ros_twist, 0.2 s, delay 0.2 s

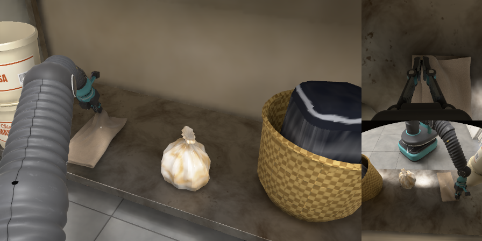R 302 845 197, 32 42 -85, 80 -60 0, 3. Camera 156 -227 870, 36 74 -57, 91 -41 5

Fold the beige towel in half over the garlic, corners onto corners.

twist: {linear: {x: -0.001, y: 0.002, z: -0.005}, angular: {x: 0.02, y: -0.03, z: 0.00}}
gripper: {position: 0.005}
